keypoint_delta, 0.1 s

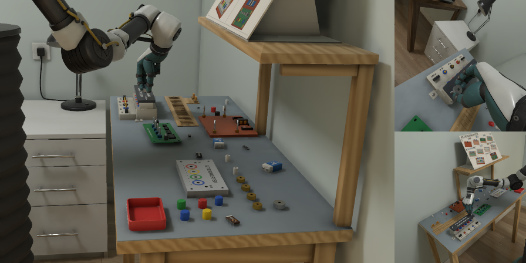R -145 369 1583, 0 100 -1, -50 0 87, 17, tips 15 31 125, 23 63 125, 6 64 126, -10 43 56, -22 42 51. Base. Camera 474, 1 31 95, 100 -4 0

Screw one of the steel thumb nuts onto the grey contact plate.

R500500500493500513508500486t501508498i500497500m500495498r500499500l501500500 B500500500
